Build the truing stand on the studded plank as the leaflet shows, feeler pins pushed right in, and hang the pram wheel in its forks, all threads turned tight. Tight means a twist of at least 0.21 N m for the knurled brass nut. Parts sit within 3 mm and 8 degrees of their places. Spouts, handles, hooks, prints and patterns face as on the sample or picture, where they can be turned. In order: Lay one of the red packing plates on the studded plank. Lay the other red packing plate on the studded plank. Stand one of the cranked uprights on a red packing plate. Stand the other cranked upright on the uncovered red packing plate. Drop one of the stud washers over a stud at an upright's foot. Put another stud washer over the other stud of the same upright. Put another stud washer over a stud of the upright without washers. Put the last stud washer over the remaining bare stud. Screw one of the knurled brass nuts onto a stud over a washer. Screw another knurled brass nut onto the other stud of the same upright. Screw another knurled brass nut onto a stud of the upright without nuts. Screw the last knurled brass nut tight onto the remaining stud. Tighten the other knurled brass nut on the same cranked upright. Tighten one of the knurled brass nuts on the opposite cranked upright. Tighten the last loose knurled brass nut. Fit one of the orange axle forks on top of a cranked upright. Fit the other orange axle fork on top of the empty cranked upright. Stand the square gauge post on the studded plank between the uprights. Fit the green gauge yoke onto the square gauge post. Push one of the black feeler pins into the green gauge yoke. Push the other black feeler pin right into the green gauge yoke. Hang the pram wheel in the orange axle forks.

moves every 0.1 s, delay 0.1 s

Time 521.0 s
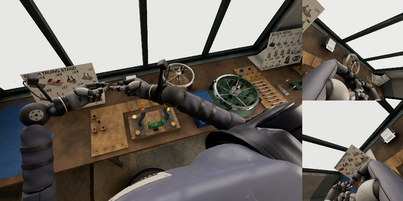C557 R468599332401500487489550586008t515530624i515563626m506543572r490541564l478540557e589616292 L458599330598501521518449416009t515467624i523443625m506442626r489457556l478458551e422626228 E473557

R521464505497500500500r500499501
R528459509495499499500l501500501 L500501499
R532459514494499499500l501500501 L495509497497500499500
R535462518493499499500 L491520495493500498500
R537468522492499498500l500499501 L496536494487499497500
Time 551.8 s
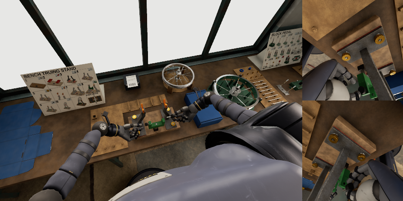C557 R533676337405495470500598482008t515536624i524560625m505558625r489543556l478542551e600608290 L487678322595504531498402518009t515470624i515436626m507456575r490460566l479461560e423624238 E473557

hold
hold
R500499500
hold
hold
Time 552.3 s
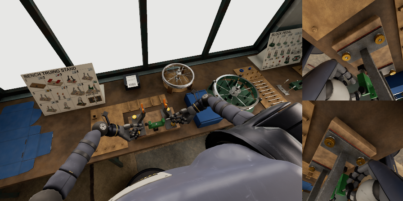C557 R533680337405495470501598482008t515536624i524560625m505558625r489543556l478542551e596611291 L487678322595504531498402518009t515470624i515436626m507456575r490460566l479461559e423624238 E473557

hold
R500499501
hold
hold
hold
R501501496500505498500
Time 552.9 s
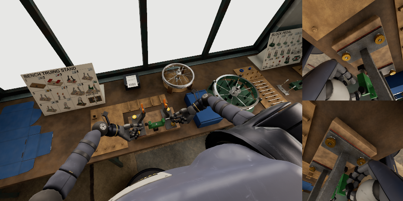C557 R533679337405495470501598482008t515536624i524560625m505558625r489543556l478542551e596611292 L487678322595504531498402518009t515470624i515436626m507456575r490460566l479461559e423624238 E473557

R503501493500509497500
R503501494
R502500498
Rt501519493i497487495
hold
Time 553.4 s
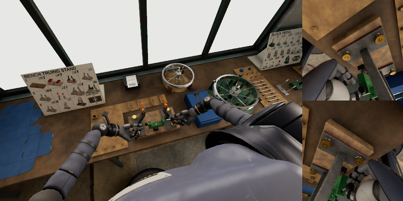C557 R533680336402498478502598482008t515536624i524560625m505558625r489543556l478542551e600610288 L487678322595504531498402518009t515470624i515436626m507456575r490460566l479461560e423624238 E473557

hold
hold
R500500498
hold
R500500499
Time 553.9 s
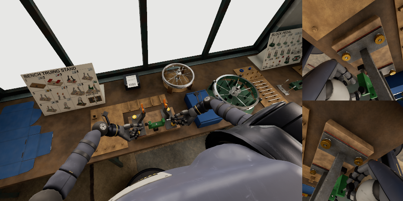C557 R534680336403498478502598482008t515536624i524560625m505558625r489543556l478542551e600610287 L487678322595504531498402518009t515470624i515436626m507456575r490460566l479461559e423624238 E473557

hold
hold
hold
R499500500 L501500500t500495500i501507500
R496500500 L501500501500501500500
R494500499 L502499502t500495500i501508499
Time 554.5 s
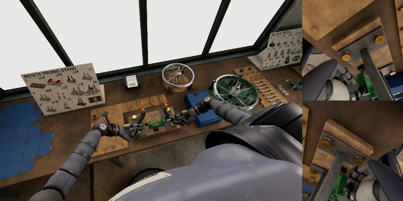C557 R533680336403498478502598482008t515536624i524560625m505558625r489543556l478542551e600610287 L487678322595504531498402518005t515468624i516439626m507456575r490460566l479461559e423624238 E473557

R494500499500500501500 L502499502499502500500t500496500i501507499
R496501499 L503499502499502501500t499496500i500506500
R497501499 L504499503500502501500t499496500i500504500
L504499503500502501500t500495500
R499499498 L503498503500502501500t500495500
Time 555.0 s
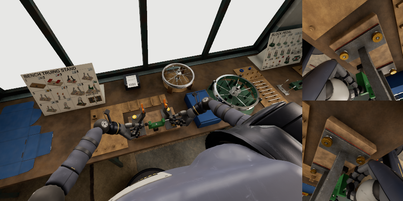C557 R531680335403497478501598482008t515536624i524560625m505558625r489543556l478542551e599611287 L489678323596505527500402518000t515461625i516448626m507456575r490460566l479461559e424623240 E473557

L503498503500502501500t501494498i501507498m500500499
R500499500 L503498503499502500500t501489496i502513496m500500497r500500497l500500497
R500499501 L502499501t501496498i501506498
R499499501 Li501506498m500500497r500500497
L501500500m500500497r500500497l500500498
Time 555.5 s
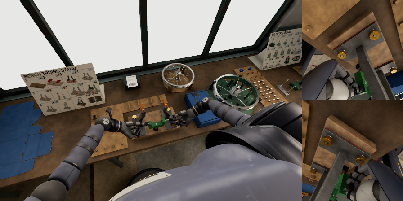C557 R531680335403497478501598482008t515536624i524560625m505558625r489543556l478542551e599610286 L490677324597506524501402520000t515460624i517449626m507456572r490460563l479460557e425622243 E473557

R499500500 Lm500500497r500499498l500499498
R499501500 Li501505498
Lt500496498
hold
R499501499
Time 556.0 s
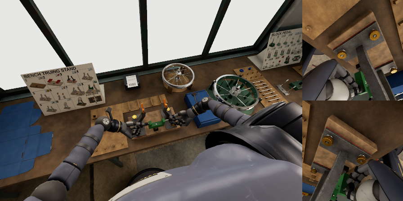C557 R530680335403497478501598482008t515536624i524560625m505558625r489543556l478542551e599611287 L490677324597506524501402519000t515460624i517449625m507456569r490459561l478459555e425622243 E473557

R497500498t501518493i497486494 L502500500
R495499498
R494499498 L502499501
R494499498 L502499501i501504499
hold
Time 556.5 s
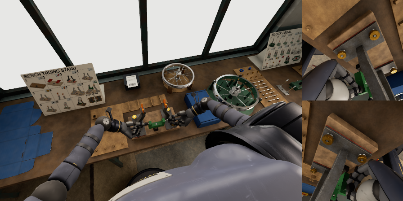C557 R529680335403497478501598482008t514536624i524559624m505558625r489543556l478542551e599611286 L490677325597506525501402520000t515460624i517449625m507456568r490459561l478459555e425622244 E473557

hold
R495499499 L503499500t501497499
R492499498
R490499498 Lt501489496i502512495
R489499497t503519493i497487495 Lt502480492i503520490m500500498r500499499l500500499
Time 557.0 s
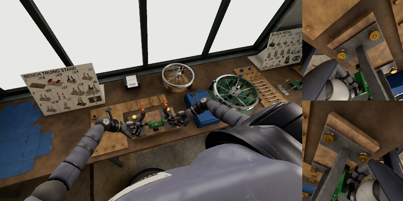C557 R528680334402497478501598482008t514535624i524559624m505558625r489543556l478542551e599611286 L490677325597506525501402520000t515461624i517449625m507456568r490459561l478459555e425622243 E473557

R489498497 Lt503477491i504523489m500500497r500499497l500500498
R490498497 L502498501501500500500m500500497l500499498
Li504523489m500500497r499499497l500499498
L503499500l500499498
Lm500499498r500499498
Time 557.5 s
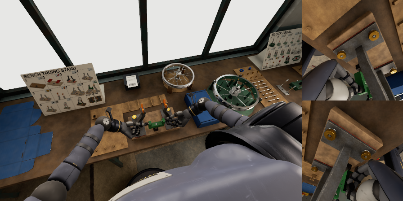C557 R525679333403497478501598482008t515535624i523559624m505558624r489543556l478542551e598611286 L490677325597506525502402519000t513458623i517449625m507456564r490457557l478458552e425622243 E473557

Lt504479491
Rt501515495i498490497m500494497
R498500499t500505499i499497499m500498499 L502499500
R500500499t500499500i500501500m500501500 L501499499
Rt500498500i500502500m500502500 L500499499
R500500500t500497500i500503500m500503500 L498499499
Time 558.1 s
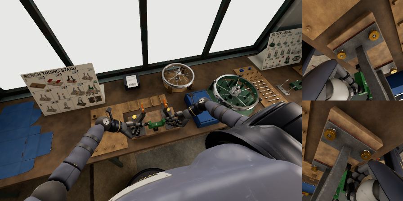C557 R525679333403497478501598482011t515534624i524561625m505559625r489543556l478542551e598611286 L490677324597506525501402519000t513457623i517449625m507455563r490457556l478458551e425622243 E473557

R504500501501501499500t500496500i500503500m500504500 L496499499i505524488
R508500502t500494500i500506500m501507500r500498503l500498504 L494499499
R511500503500500500500i500504500r501497504l500499503 L494500498i504522489
R512500502i500502500m501504501r500498506l501498506 L494500498i504522489
R508500502l501500503
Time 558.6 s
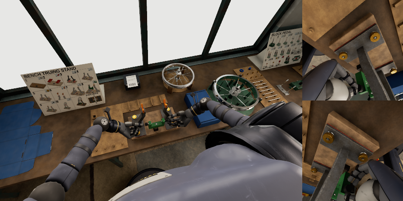C557 R529680334402498478501598482025t515527624i524567625m506566625r490541559l478540554e599611286 L488677324597506525501402519000t512458623i517450625m507455563r490457556l478458551e424622243 E473557

Rr500500502l500500503 Lt504487495i502514494m500499498r499499498l500499498
Rr500500502l500500502 Lt503496498i501505498m500499497
Rr500500502 Lt502499499i500502499m500501500r499500500l501500500
R500499500t500504500i500497500m500495499r500500503l501499502 Lm500501503r500501503l501502503
Ri500496500m500495499 Lm500501505r500502504l501502504
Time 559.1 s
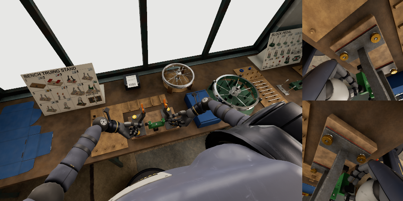C557 R530680335402497478501598482026t515527624i524567625m506567625r490540564l478540558e600610286 L487677324597506525501402519000t513460623i517449625m507455562r489457555l478458550e423622242 E473557

Rt500504500m500495500 Li501503499m500501504r500501503
Rt500504500i500496500m500496500r500500501 Lm500501503r500501502l501501502
Ri500496500m500496500 Lm500500502r500500502
Rt500504500i500496500m500495500 Lt501498499
Rt500504500i500496500m500496500 Lm500500501r500500501
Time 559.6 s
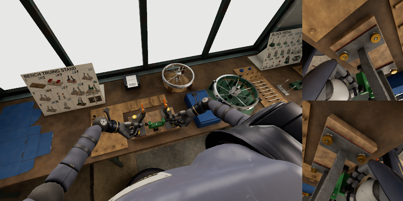C557 R530679335402497478501598482012t515533624i524561625m506559625r490540566l479539559e600610286 L487677324597506525501402519000t513460623i518449625m507456567r490458560l479460554e423622242 E473557

Rt500504500i500496500m500496500
Rt500504500i500496500m500495500
Rt500504500i500496500
Rt500504500i500496500m500496500
Rt500504500i500495500
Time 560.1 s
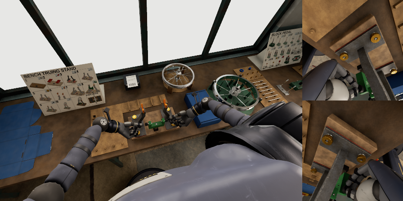C557 R530679335402497478501598482000t515539624i524555625m506552625r490540566l479539559e600610286 L487677324597506525501402519000t513460623i518449625m507456568r490458560l479460554e423622242 E473557

Rt500501500i500499500m500499500
Rt501508497i499496498m500495498r500500499l500500499
Rt501516494i498493497m499492496r500500497l500500497 L500500500
R499501500500499501500t502521491i497490496m499490494l501500497 L503501501500501499500
R497501499499498503500t501512496i499495498m499494497r500500497l501501497 L506501502
R495501499t500502500i500499500m500499500r500500497l501501497 L506501503
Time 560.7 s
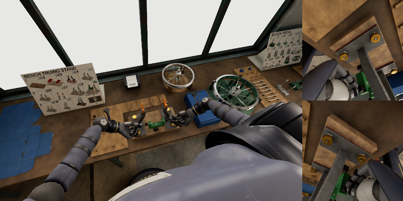C557 R530680335403497478501598482000t515544623i523551625m506549624r490540564l479539557e599611286 L488677324597505524501402519000t513460623i518449625m507456568r490458560l479460554e424622243 E473557

R494500499t500501499r500500497 L505501502
R494499498i500499500m500499500r500501497l500501498 L505501501t501497499
R492499498t500506498i499497499m500497499r500501499l500501500 L506502500
R490499497t501514495i498494498m500494497r500501499 L507502501
R488498497t502521492i497491496m499491495r500501499l500500499e500500502 L508502501
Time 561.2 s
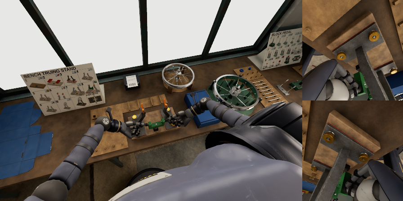C557 R528680334403495477499598481000t515542624i524551625m506549625r490541560l479541554e598612287 L490678325597505524501402519000t513460623i518450625m507456568r490458560l479460554e426622244 E473557

Rr500501498 L507501501t502493498i501506498m500500501l500500501
Ri498492496r500501498l500500498 Lt503485495i502513494m499500500
R496499498r500501498l500501498 L505499500t504479492i503519491m500500498r500500498l500499499
R498499499 L502498500i500519490m500500497l501499498
R500500500r499501498 L500499499t504480492i499517491m500500497r500499497e496498501
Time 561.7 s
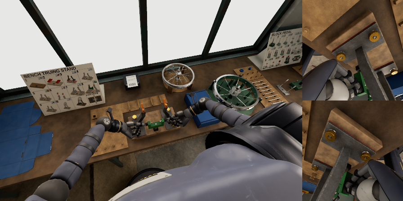C557 R526679334403495477500598481000t515545624i523550625m505548624r490542557l478541552e598611287 L490679325597505524501402519000t514459623i522453624m506456568r490458560l478460555e426622244 E473557

R503500501 L497499498t507481493i503518491m500500497l500499498
R508500501 L492499497m500499498r500499498
R511500502 L489499497t508481493i503517492m500499498r500499498l500499498
R508500502 L492499498
L497500499
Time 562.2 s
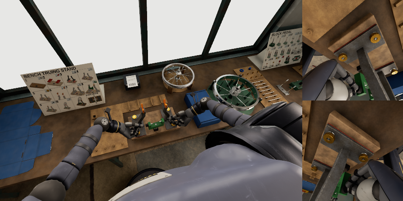C557 R529679335403495477499598481000t515545623i523551625m505548624r490543556l478542551e598611287 L488678324597505524501402519000t509457623i517453624m506455563r490457557l478458552e424622244 E473557

Li503518491
Rt502510496i499494498m501496498r500501498l500501498
R501500500t500501499i500499500m501500500
R509502500t500500499i500499500m501501500r500500501l500500501 L500499500500501500500t508486495i503515493m500499499r500499499l500500499
R515503501r500499503l501498503 L501498501t506495498i501505498m500499497r500499498l500499498
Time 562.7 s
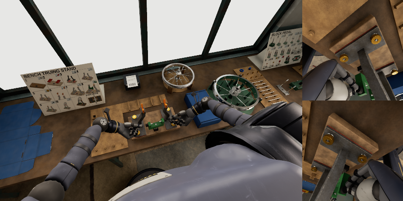C557 R530679335403495477499598481000t515544624i524552625m506549625r490544554l478543549e599611288 L487678324597505524501402519000t509456623i518453624m506455563r490457556l478458551e423622243 E473557

R510503500r500498504l501498504 L503498501t506500500i501500500m500500499r500500499l500500499
R500501499t500502499r500499503 L505500501i501500500m500501503r500501502l501501502
R492500498r500499502 L506501501i501501500m500501505r500502504l501502504
R489499497l501500501 L507501502t504498499m500501505r500501504
R487498497r500500501 L509501502r500501503l500501503
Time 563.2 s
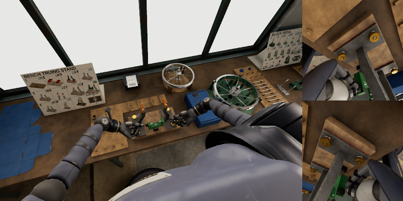C557 R532680335403495477499598481000t515543623i524552625m506550625r490541559l478541554e599611288 L489678325597505523501402519000t511459623i518450625m506455565r490458558l478459552e424622244 E473557

R487498497 L509501502m500501502
R489499498l500500501 L507501501t503498499
R492499499i500498499 L505501501m500500501
R492499499 L506501501t504489497i501508497
R490498498t500510497i499496499m499496498 L507500501t505481493i503515492m500499499l501500499
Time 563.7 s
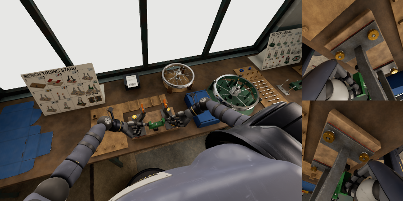C557 R527680334403495477500598481000t515542623i524550625m506550625r490542560l478540555e598611287 L491679325597506523501402519000t511461623i519453624m506456568r490458560l478460554e426622246 E473557

R488498498t501518493i498493497m499492496r500500499l501500499 Lt506478492i503517491m500499498r499499498l501499498
R487498497t502520492i498492497m499491496r500501498l500501498 Lt507478492m500500497
Rt503520492m500492496r500501497 L509499501500501499500i503511494m500500497r500499497l500499498
R492499497500499501500t503519492l500501498 L509502500i501504498
R495500499r500501498l500500498 L506502500i501504498m500499498
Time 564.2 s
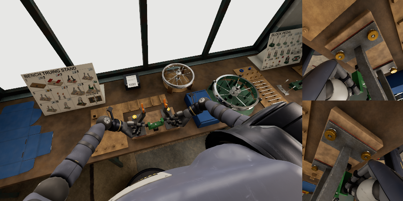C557 R526679334403496477500598482000t514545623i524548624m504547624r490543558l478541553e598612288 L491678326597505523500402519000t508454621i520466618m506456564r490457557l478459552e427622246 E473557

R499500500 L503502499
R502500501l500500499 L499502498t509485495r500499499l500499499
R506501501r500500499 L495502498
R510501503 L491502497t508489496i500502499m500500499r499499498l500499499
R512500503 L489501497t506498500i499494503m500499497r499499498l500499498
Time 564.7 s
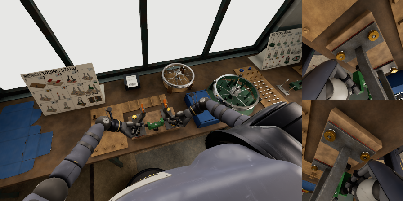C557 R527680334403495476499598482000t515546623i524550625m504547624r490543556l478541551e598611287 L489678325597504522500402519000t509452621i520465619m506455563r490457556l478458551e426622245 E473557

L492500498t505506503i498486505m501500500r499500500l500501500
R502500500 Li499487505m500501505r500502504l501502504
R500500500 Lt505503502i500491504m500502508r501503506l501503506
Rt502514494i497494497m501495497r500501499l500501499 Ll501501504
Rt501505498i498498499m501499499r500501498l500501498 Lm500500502
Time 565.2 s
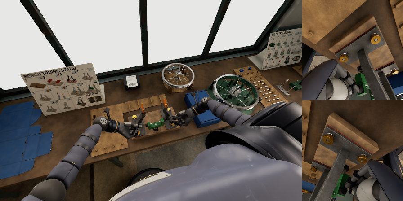C557 R530680335403495476499598482000t515546623i524550625m504547624r490543556l478542551e598611287 L487679324597505522500402519000t508452621i519460621m507456567r490459560l478460554e424621244 E473557

Rt500499500i499500500m501501500r500500499l500500499 Li501493503
R504500501500500499500r500499502l501499502 L499499499t504503501
R511500502501500498500i500499500r500498504l501499504 L498498499501499498500
R511500502501500498500t500501499r500499504l501499504
R504500500m499500500r500499503 L502499501i501495502
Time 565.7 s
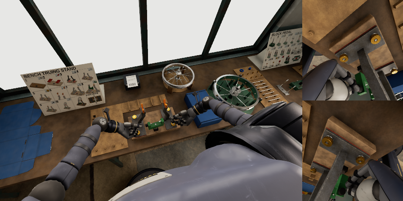C557 R533680335403497476501598482000t515543623i524552626m506550625r490542558l478541552e599610287 L486678324597503523499402518000t509452621i520458622m506456568r490459561l479460555e424622244 E473557

R495500498i500499499 L506500502t503503501
R489500497 L510501503
R486500496 L512501503
R485499496l501499501 L513501503i501495502
R486499497r500500501 L511501502
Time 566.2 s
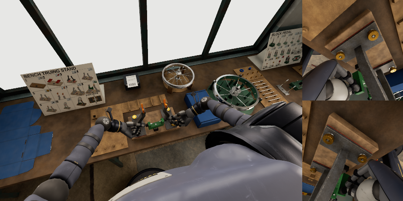C557 R529680334403497476501598482000t515543623i524552625m505550625r490542560l478541554e599610287 L491678325597503523498402518000t509452621i520457622m507456568r490459561l479460555e426622245 E473557

R490499498 L508501501t503500501i501499501
R490499498t500505498i499498499m501498499 L509500501500500499500t504492498i501506498r499499499
R488499497t501513495i498495498m500494497 L511500501t506486494i502511494m500500498r499499498l500500498
R486499496t502519492i497492497m500492495r499500498l500501498 L512500501t505502502i498495502l500500499
R486499496t502519492m500492495 Lt505506503i498494502m500501501r500500501l500500501
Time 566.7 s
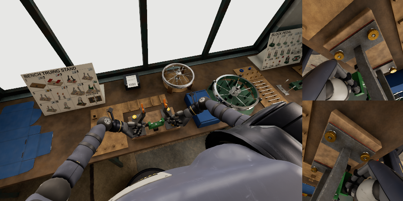C557 R526680334403498477502598483000t515544623i523549624m505548624r490541561l479540555e599611287 L491679326597503524499402518000t509445618i520461621m506455567r490458559l478460554e428622246 E473557

R486499495r500501497l500501498 Lt506503503i501500500r500500501l501500501
Rt503518493i498493497l500501498 Lt507505504i500501500m500501501
R491498495r500501498 L510496501t508494498i502512494m500501498r500500498l500500498
R496499497 L505496500m500500498r500499497
R500499499r500501499 L500496500t507508505i499497501m500501499r500500499
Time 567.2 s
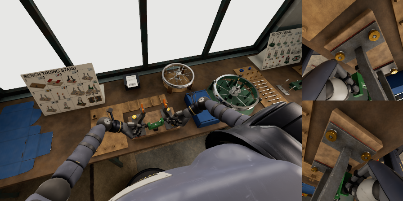C557 R526679334403498477502598483000t514545623i523549624m506549624r490542557l478541552e598611287 L491680325597504524499402519000t508444617i519460621m506454567r490458559l478460554e427622245 E473557

R504499500l500500499 L495497499t507502503i500501500l501500500
R508500501 L492498497t507504503i499497501l501500501
R511501502 L489499496t507510505i498490504m500501502r500501503l501500503
R510500503 L490500498m500502504r500501504l500501504
Rr499500499 L494500499t509488495i502511494m500501501r500500501l500500501
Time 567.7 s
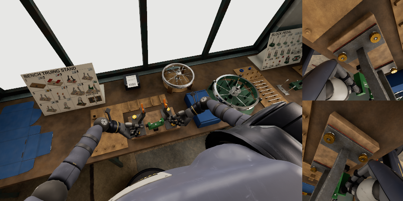C557 R529679335403497476501598482000t515546623i523551625m506549624r490543556l478541551e599611287 L487679324597502524498402518000t508450621i518458622m506455568r490459560l479460555e425622244 E473557

Lt508507503i499492503m500501502r500500501l500500501
Lm500500503r500500502l501500502
R500500499t501509497i499494498m500495498r500501498l500501499 Lt506509504m500500504r500501503
Rt501500500i500499500m500500501 Li499491503r500500503l500501502
Rt501499500i500499500m500501501r500500501l501500501 Lt506507503m500500502r500500502
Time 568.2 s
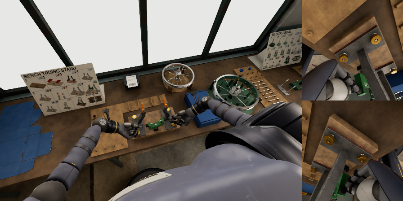C557 R530679335403497476501598482000t515546623i524551625m506549625r490544555l478542550e599610287 L487679324597502524498402518000t508451621i518458623m506456572r490460564l479460558e425622243 E473557

Ri500499500r500498503l501499503 Li500492503m500500502l500500501
Rt501500499r500498504l501498504
Rr500499503 Lt505506503
Ri499499499r500499502 L500500500t505506502i500493502
Rl501500501
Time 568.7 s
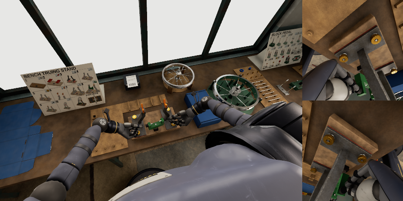C557 R530679335403497476501598482000t516543623i525552626m506550625r490542559l478540554e599610287 L487679324597502524498402518000t508452622i519456623m506456574r490459566l478461559e425622243 E473557

Rr500500501 Lt504502500i501497501m500500499
Rr500500501 Lm500500497r500500498l500500498
R497500500500498500500 L501499498500498501500t504502501i501497502r500500497
R494500500500496501500 L502498496500496501500m500500497r500500497l501500497
R492500500500496501500 L503499497500496501500i501496502m500500497r500500497l501499498
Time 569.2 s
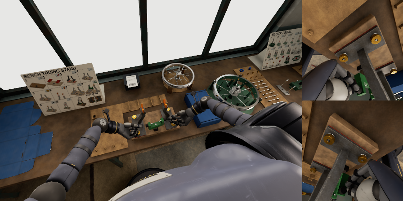C557 R529679335403497474502598482000t516543623i524552625m506550625r490541560l479540554e599611287 L487678324597503525498402518000t509452621i520456623m506456571r490459563l478461557e424622243 E473557

R493500499 L505500500t503505502i501494502
R491500497 L509500503t502506502i500493502m500500501r500500501l500500501
R489499496 L513501504i500494502m500500503r500500502l500501502
R487499495 L514501505r500500503l500501502
R485499494t501508498i499496499m500496498l500500501 L516500505t504502501i500496501m500500502
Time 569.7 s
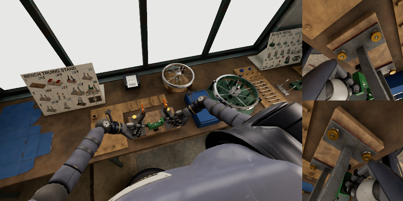C557 R525679334404497472502598483000t516544623i524552625m506550625r490541560l479540554e597612289 L490679324596504528499402518000t508453621i520456623m506456571r490460563l479461557e426623241 E473557

R484499493t502515494i498492497m499493496r500500499l500500499 L518499505t505498500i501500500e508499508
Rt502518493i497490496m499491495r500501498l500501498 L520497505t506493499i501505498m500500498r500500498l500499498
Rr500501497 L520497506t506492498i501505497m500500497r500500497
Rt502516494l500501498 L521496505t506496500i500501500m500500497l501499498
Rm501492496r500501498 Lt505504503i498493503m500500497r500499498l501500498
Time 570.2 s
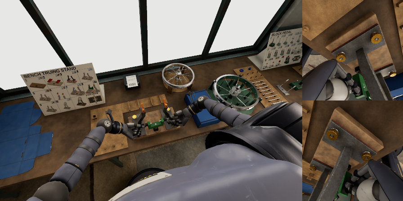C557 R525680334404498473503598483000t515548622i524550625m504547624r490542558l478541553e597611288 L491681325596505529500402519000t510448620i520463620m506456571r490460562l478460556e426623243 E473557

Lt506488495i501503499m500500497r500499498
R488498495 L512493500t505508504i498486506m500500497r500499498l500499498
R494498497 L505493499t505509504i498486506m500501501r500500501l500500501
R499498499 L499495498t506509504i498488505m500501503r500501503l500501503
R504499500m502495497r500500499l500500499 L495496497m500501504r500501504l500501504
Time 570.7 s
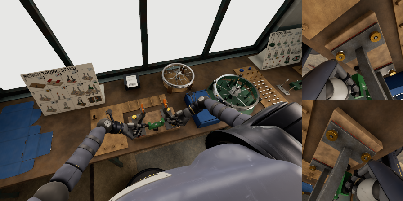C557 R526679334404497473502598483000t515549622i524551625m503545623r490543557l478542552e597611288 L491680325596504528499402518000t508448620i519458622m506456568r490459561l479460555e426623242 E473557

R509500502 L491497496m500500504r500501503l500501503
R512500503m502496497 L488499496m500500503r500500503
R508500503 Lt509485494i502512494m500500498r500499498l500499498
L496500499r500500497l501499497
Rt501512494i497490496 Lt507508504i498490504m500500497
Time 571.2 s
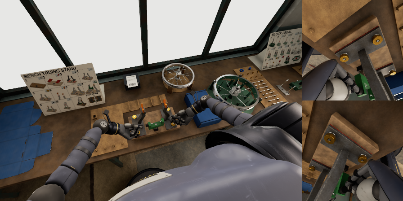C557 R530679335404496472501598482000t517549622i525552626m506546623r490543556l478542551e598611289 L487679324596504528499402518000t508449621i519461621m506456571r490459563l478460557e424623241 E473557

Rm499496497 Lt507509504r499500499
Rt500512495l501500501 Lm500501501r499500501l500500502
Rt499506497i498493497m499499499r499501498l500501499 Lt507506503i499491503m500501503r500500503l500501503
Rt499497500i499498499m500503501 Lr500500503
Rt498496501i499499500m500503502r500500501l501500500 Lt507501501i500495502m500500501r500500501l500500501
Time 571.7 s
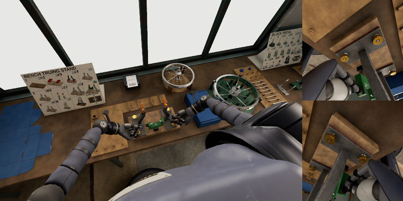C557 R530679335404496472501598482000t516549622i525552626m505546623r490543555l478542550e597611289 L487679324596504528499402518000t507452622i519458622m506457572r490460564l479461558e424623241 E473557

R499500499t498496501r500499503l501499503 L501499500m500500499r500499498l500499498
R497501497499502501500r500498504l501498503 L502497500500502500500t506502501i501495502m500500498r500500497
R494501496499504501500t499497500r500499503l501499503 L503496500499503501500m500500497r500500497l500500498
R494500497r500499502 L504497501r500500498
R493499498t499497500m500503501 L506499502500501500500t504502501r500499499l501500499
